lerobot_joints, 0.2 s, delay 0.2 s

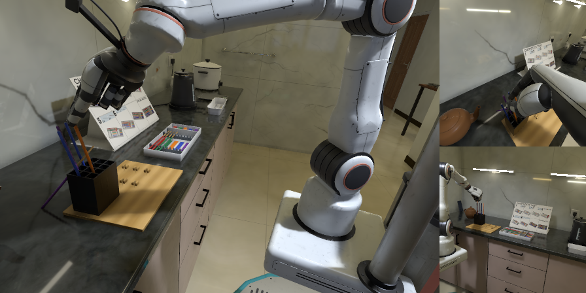R joints -36 0 104 -63 55 102, 634 281 1118, 41 37 -83, 72 -70 4, 0, tips 21 56 176, 23 79 178, 9 64 89, -15 61 80, -31 59 72. Torso joints 440. Base. Camera 162 647 1309, 31 -85 -42, -92 -37 9
{"j1.pos": -36.2, "j2.pos": 0.0, "j3.pos": 104.5, "j4.pos": -62.7, "j5.pos": 54.6, "j6.pos": 102.0, "grip.pos": 0, "thumb_x.pos": 21.3, "thumb_y.pos": 56.4, "thumb_z.pos": 176.3, "index_x.pos": 23.1, "index_y.pos": 79.4, "index_z.pos": 178.0, "middle_x.pos": 8.9, "middle_y.pos": 63.7, "middle_z.pos": 89.3, "ring_x.pos": -14.5, "ring_y.pos": 60.9, "ring_z.pos": 79.5, "little_x.pos": -31.4, "little_y.pos": 59.2, "little_z.pos": 72.5, "t1.pos": 440.0, "forward.pos": 0.0, "left.pos": 0.0, "turn_left.pos": 0.0}

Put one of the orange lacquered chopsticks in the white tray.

{"j1.pos": -36.5, "j2.pos": 1.4, "j3.pos": 91.6, "j4.pos": -59.4, "j5.pos": 64.6, "j6.pos": 88.9, "grip.pos": 0, "thumb_x.pos": 22.3, "thumb_y.pos": 64.1, "thumb_z.pos": 174.0, "index_x.pos": 24.0, "index_y.pos": 73.1, "index_z.pos": 175.8, "middle_x.pos": 8.8, "middle_y.pos": 63.6, "middle_z.pos": 89.0, "ring_x.pos": -14.8, "ring_y.pos": 61.4, "ring_z.pos": 79.0, "little_x.pos": -30.8, "little_y.pos": 59.1, "little_z.pos": 72.5, "t1.pos": 440.0, "forward.pos": 0.1, "left.pos": 0.0, "turn_left.pos": 0.0}
